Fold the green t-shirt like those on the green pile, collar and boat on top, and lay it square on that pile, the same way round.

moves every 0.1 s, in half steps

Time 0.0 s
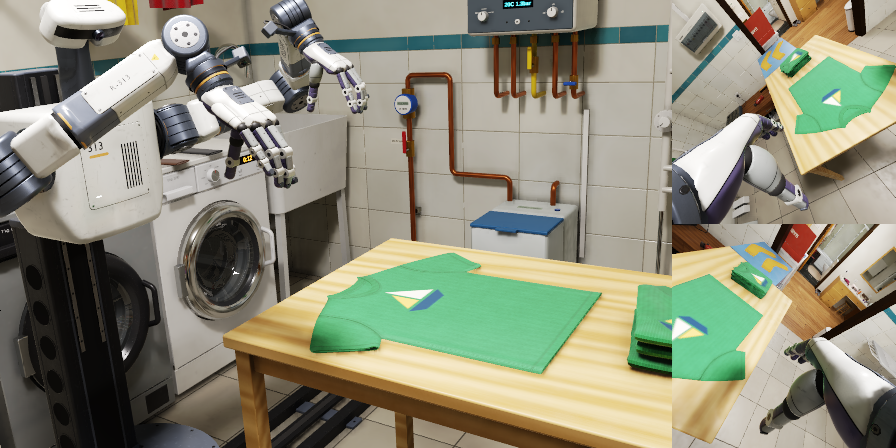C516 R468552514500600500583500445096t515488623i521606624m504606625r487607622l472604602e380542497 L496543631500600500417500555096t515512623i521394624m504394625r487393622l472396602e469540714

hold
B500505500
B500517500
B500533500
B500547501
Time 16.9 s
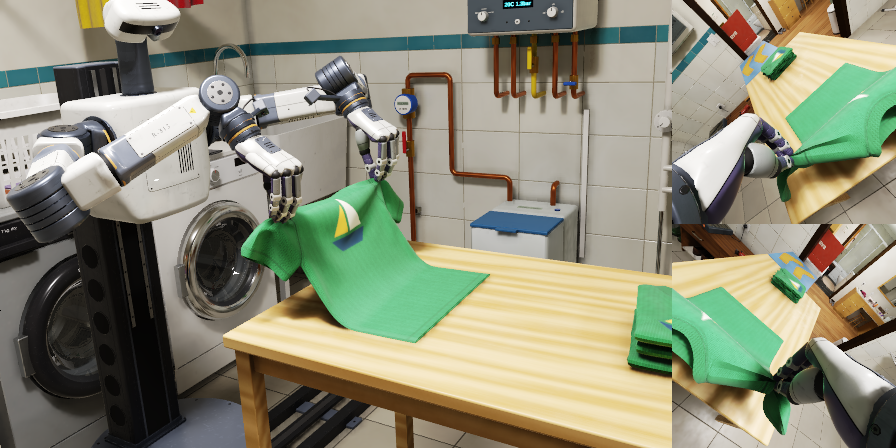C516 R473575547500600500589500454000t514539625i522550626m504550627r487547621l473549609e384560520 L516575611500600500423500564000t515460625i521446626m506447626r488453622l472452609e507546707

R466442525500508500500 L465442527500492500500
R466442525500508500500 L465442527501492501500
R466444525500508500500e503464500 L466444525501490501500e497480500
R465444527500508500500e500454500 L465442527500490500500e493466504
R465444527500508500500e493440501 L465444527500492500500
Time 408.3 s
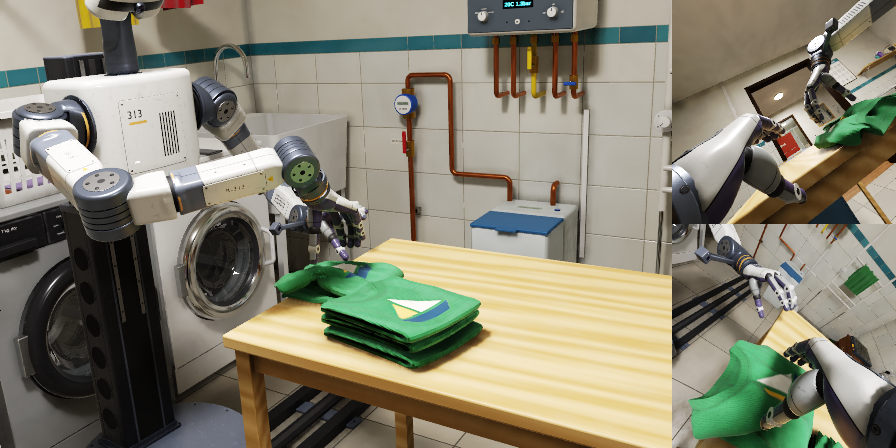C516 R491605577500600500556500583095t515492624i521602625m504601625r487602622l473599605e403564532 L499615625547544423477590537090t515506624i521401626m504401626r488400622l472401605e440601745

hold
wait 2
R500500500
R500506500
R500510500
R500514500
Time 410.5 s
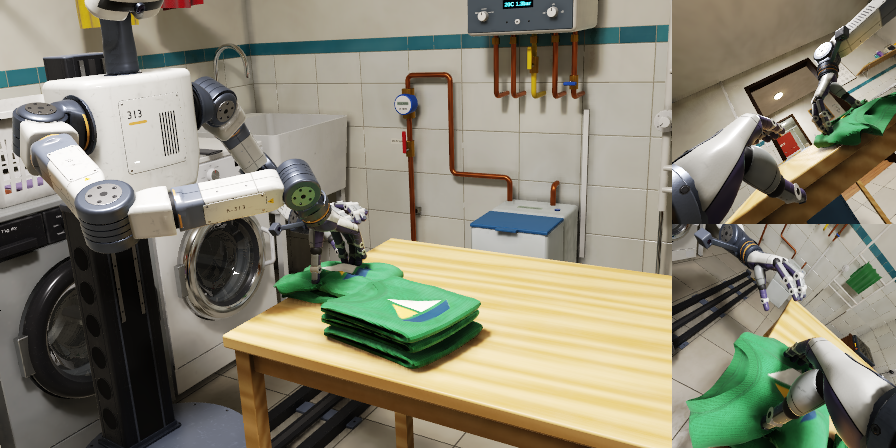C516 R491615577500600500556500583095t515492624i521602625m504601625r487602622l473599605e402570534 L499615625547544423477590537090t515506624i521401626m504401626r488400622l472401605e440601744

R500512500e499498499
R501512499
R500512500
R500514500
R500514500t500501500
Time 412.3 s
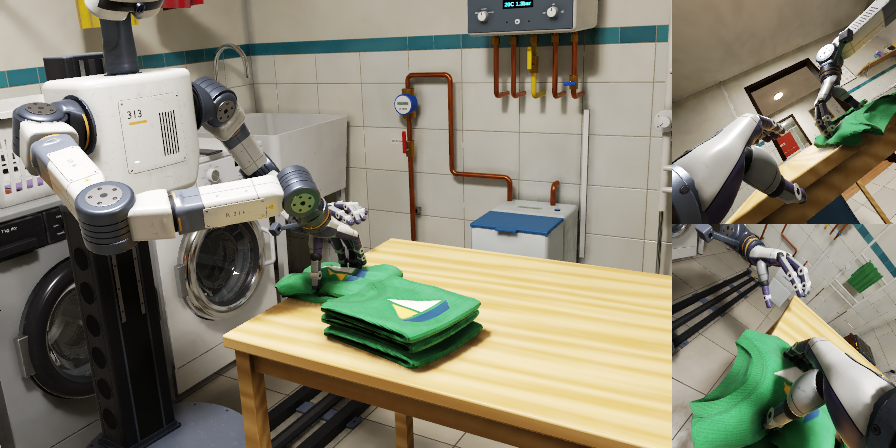C516 R491618577500600500556500583094t514492624i521601625m504601625r487602622l473599605e401571534 L499615625547544423477590537090t515506624i521401626m504401626r488400622l472401605e440601744

R491504505t502502501
R491504505
R490502507
R490504507501500501500
R490504507
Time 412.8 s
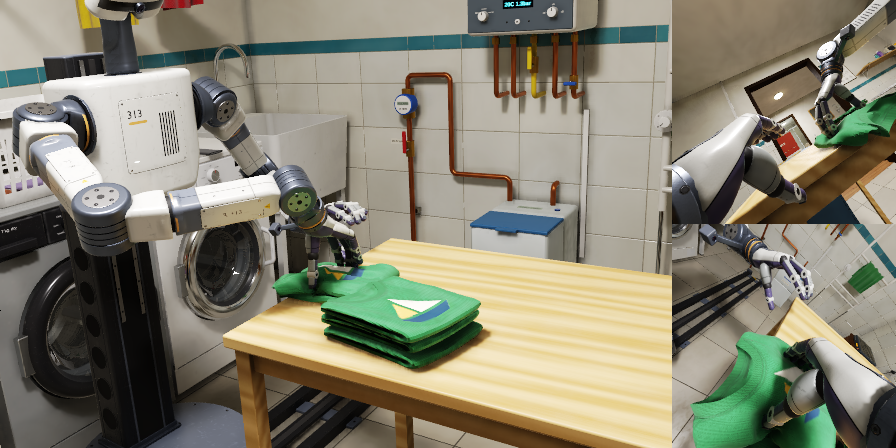C516 R489618579500600500556500583093t514493624i521601625m504601625r487602622l472599605e400571533 L499615625547544423477590537090t515506624i521401626m504401626r488400622l472401605e440601744

R490504507
R490504507t503501500
R490504507
R490504507
R490504507
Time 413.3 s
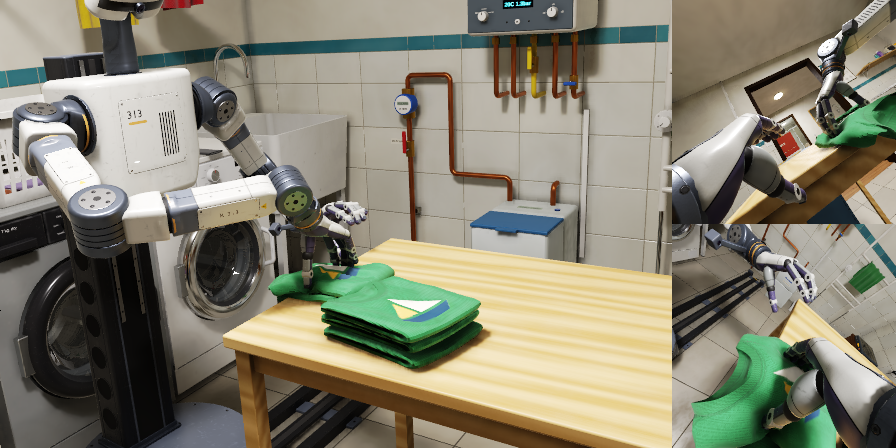C516 R486618580500600500556500583093t515493624i521601625m504601625r487602622l472599605e399571532 L499615625547544423477590537090t515506624i521401626m504401626r488400622l472401605e440601744

R490504507
R490504507t503501500
R491504505t503501501
R493504504
Rt503501501
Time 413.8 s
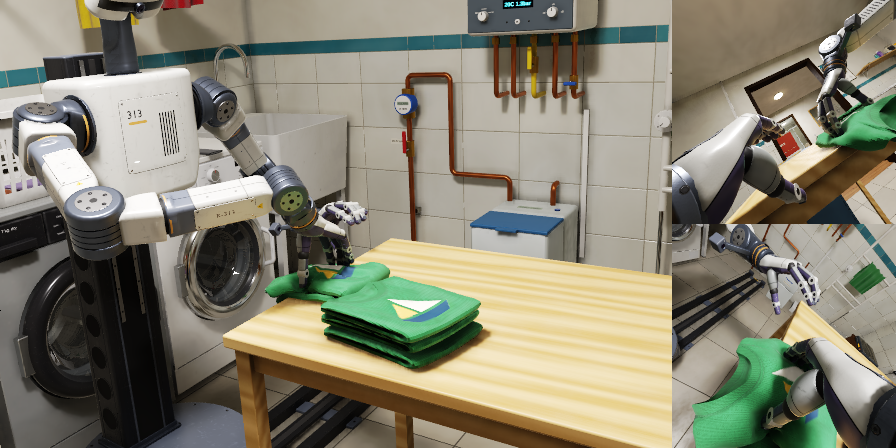C516 R484618582500600500556500583094t515492624i521601625m504601625r487602622l472599605e397572532 L499615625547544423477590537090t515506624i521401626m504401626r488400622l472401605e440601744

R497504503
R497504503
hold
Rm501501501
hold
Rt502501500
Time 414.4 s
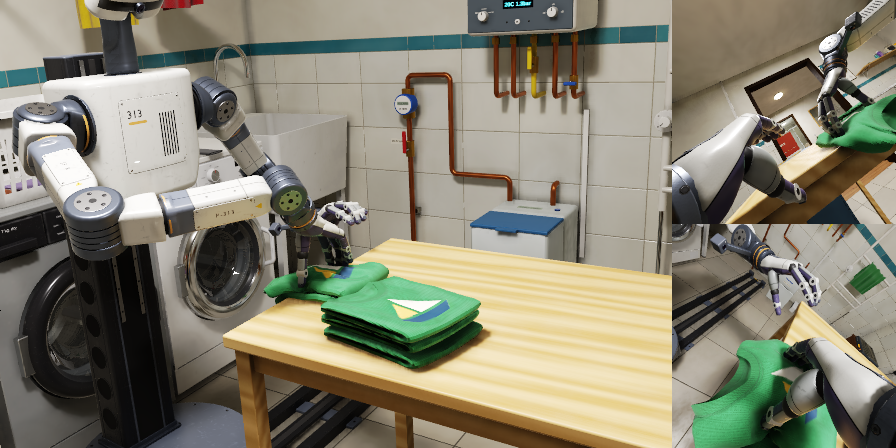C516 R484618582500600500556500583095t515492624i521601625m504602626r487602622l472600605e397572531 L499615625547544423477590537090t515506624i521401626m504401626r488400622l472401605e440601744

hold
Rm500499500
hold
L497502497499500499500
Rt501502501m499500499 L496506496497498497500
L493510490494498497500
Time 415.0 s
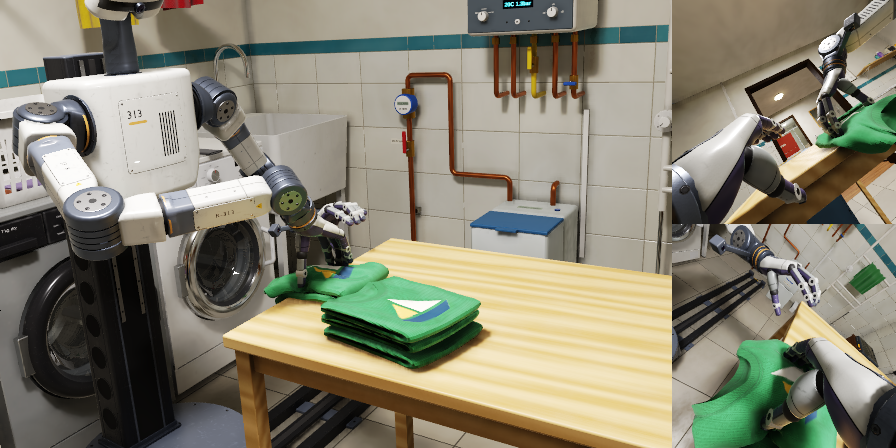C516 R484618582500600500556500583095t515491624i521601625m504602626r487602622l472600605e397572531 L499615624547543423478590536090t515506624i521401626m504401626r488400622l472401605e439601744

Rt501503501 L491512487490498495500
Rm500499500 L489514483489498494500
L487518482489496491500
L485518481489496491500
L485518481488496492500
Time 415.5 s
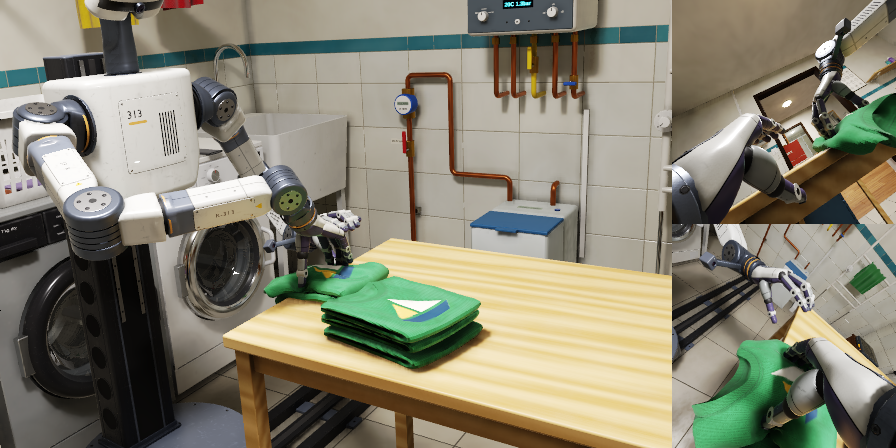C516 R484618582500600500556500583094t515492624i521601625m504601625r487602622l472600605e397572531 L496619620552533421482595528090t515506624i521401626m504401626r488400622l472401605e438606739

L487516482489496494500
Ri500501501 L489512485492498494500
L492508488493498495500
L496506493
Rm501500501 L496504496
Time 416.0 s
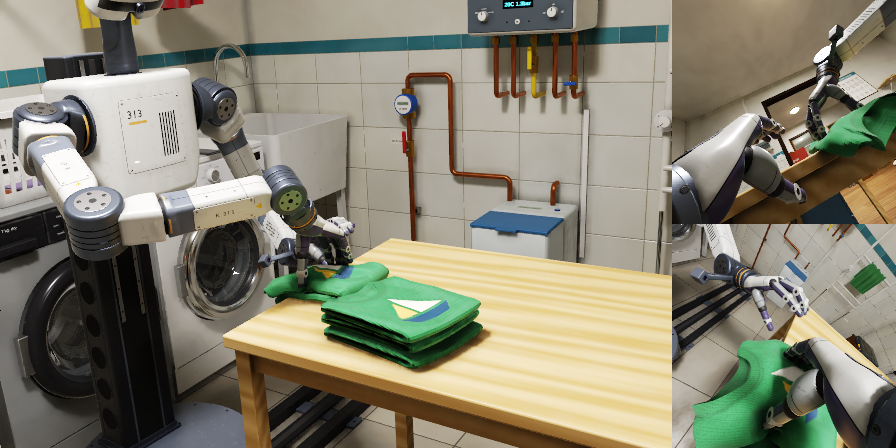C516 R484618582500600500556500583094t515492624i521602625m504601625r487602622l472600605e397572531 L493621617555524420486597520090t515506624i521401626m504401626r488400622l472401605e436611734

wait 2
Rm500499500
hold
Lt500502500i500498500m500497500r500497500l500498499
R500500500 Lt500507498i500494498m500493499r500493500l500495497
R500494500 L501502499
